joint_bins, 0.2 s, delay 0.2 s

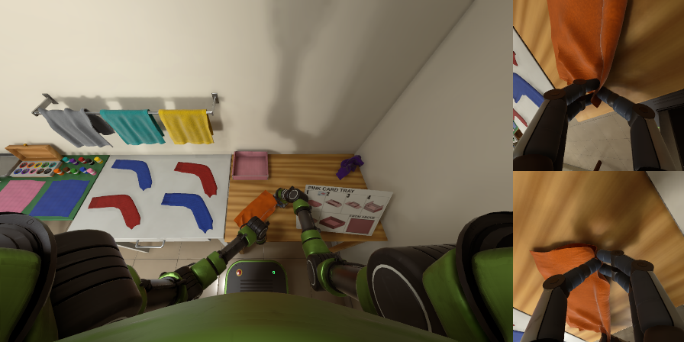R joints -3 1 71 44 -44 113, 502 -138 36, 6 7 -100, -71 -70 -9, 0, tips 0 -5 142, 12 6 144, -12 7 145. L joints -46 -7 81 10 -74 88, 330 33 33, 36 35 -87, -62 -61 -50, 0, tips 0 6 142, 12 -6 145, -12 -7 144. Torso joints 807. Base. Head 0 57. Camera 102 0 1020, 54 0 -84, 0 -100 0

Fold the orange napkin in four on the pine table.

127 129 128 123 127 132 42 128 124 129 128 131 129 128 132 129 126 128 129 128 128 130 46 128 130 127 128 126 128 128 126 128 128 128 128 128 128 128
